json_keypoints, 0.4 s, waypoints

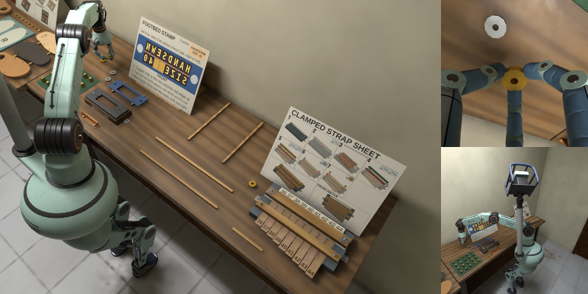R 485 475 897, 1 0 -100, 1 100 0, 24, tips 0 -20 146, 17 10 146, -18 10 146. Base. Camera -238 -841 1954, 47 39 -79, 64 -77 0
{"arm": {"points": [484.4, 474.2, 1016.8, 485.0, 452.8, 896.7, 485.4, 496.3, 896.8], "thumb": [0.0, -19.7, 145.7], "index": [16.7, 9.9, 145.5], "middle": [-17.5, 10.2, 145.6]}, "base": [0.0, 0.0, 0.000]}

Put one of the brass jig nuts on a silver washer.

{"arm": {"points": [468.7, 319.5, 1040.0, 469.8, 305.7, 920.0, 469.0, 334.3, 920.1], "thumb": [0.0, -9.0, 140.6], "index": [2.7, 0.9, 138.5], "middle": [-2.7, 1.7, 137.8]}, "base": [0.0, 0.1, 0.000]}
